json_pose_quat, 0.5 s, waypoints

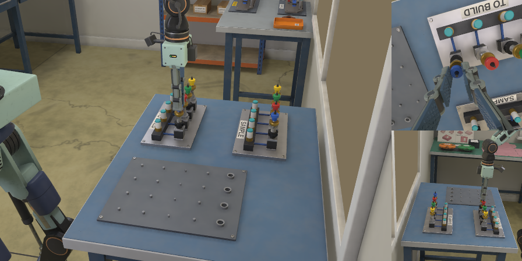R 475 273 120, 1 0 -100, -13 99 0, 20. Base. Camera 863 -750 673, -27 82 -51, 95 31 0
{"arm": {"position": [0.475, 0.273, 0.120], "rotation": [0.003, -0.065, 0.998, 0.001], "gripper": 0.020}, "base": [0.000, 0.000, 0.000]}

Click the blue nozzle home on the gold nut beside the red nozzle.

{"arm": {"position": [0.475, 0.273, 0.122], "rotation": [0.002, -0.065, 0.998, 0.001], "gripper": 0.037}}
